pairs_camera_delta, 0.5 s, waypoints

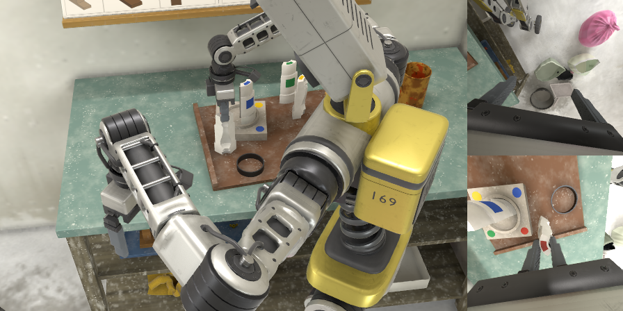R -26 -115 1638, 2 72 69, 14 68 -72, 20. L -153 117 1009, 2 72 70, -49 61 -62, 110. Base. Camera 1216, -2 -72 -70

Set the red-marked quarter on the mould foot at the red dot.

R: position x=+3 y=-44 z=-15 rotation rx=-0.6 ry=-20.5 rz=-19.7 grip=-10 | L: position x=+0 y=+0 z=+0 | base forward=+0 left=+0 turn_left=+0.0
